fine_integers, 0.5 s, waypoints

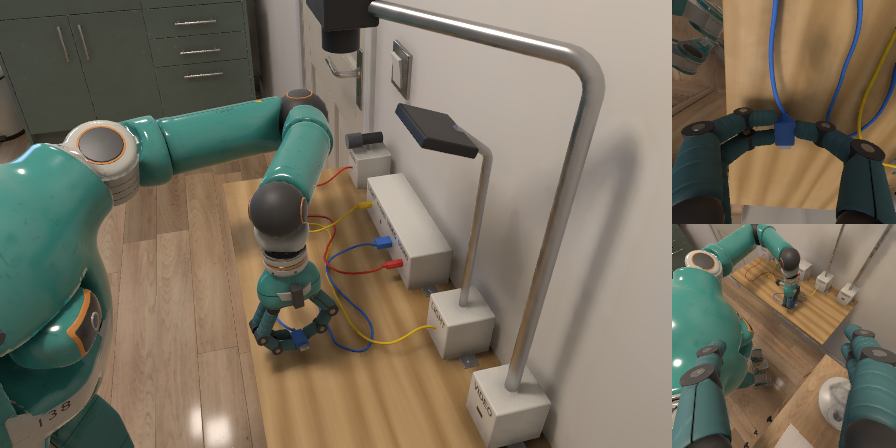R 271 -177 395, 17 75 -64, 98 -21 1, 126, tips 0 -75 146, 12 74 147, -12 74 147. L 396 180 26, 7 -2 -100, 74 67 3, 15, tips 0 17 128, 12 -15 130, -12 -14 130. Base. Camera 644 -344 680, -27 75 -60, 95 33 -1
27140,-17684,39489,-19006,-15457,-9037,12610,0,-7489,14559,1152,7362,14674,-1151,7362,14674,39635,17962,2563,12510,28022,87,1453,0,1711,12845,1152,-1492,12953,-1152,-1412,12986,0,0,0

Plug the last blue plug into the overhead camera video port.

27142,-17698,39470,-19007,-15455,-9033,12610,0,-7487,14560,1152,7360,14675,-1151,7360,14675,46049,14716,5388,4563,27071,-397,0,0,-278,11540,1151,308,12054,-1152,389,11986,-12,10,0
